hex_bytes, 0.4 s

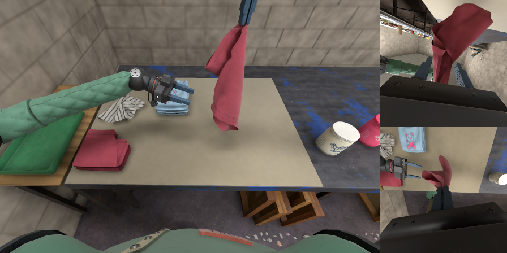R 142 168 487, 0 100 9, 97 -2 25, 3. L -4 434 487, 95 20 -23, 24 0 97, 55. Base. Head 0 52. Camera 1520, 0 79 62, 100 0 0

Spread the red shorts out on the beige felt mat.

80080B802800800800F44789884A2F94B7AE85486D800800800800800
